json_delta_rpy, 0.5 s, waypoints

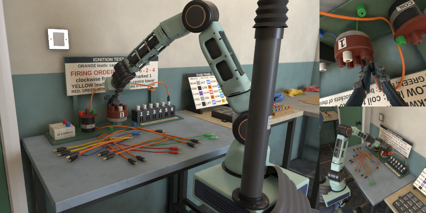R 678 170 140, 82 -13 -55, 18 98 2, 13. Base. Camera -398 655 387, 79 -57 -23, -58 -81 2

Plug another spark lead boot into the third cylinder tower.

{"arm": {"position": {"x": 1.5, "y": 0.2, "z": -18.3}, "rotation": {"roll": 0.3, "pitch": 1.0, "yaw": 0.1}, "grip": 0.00}}
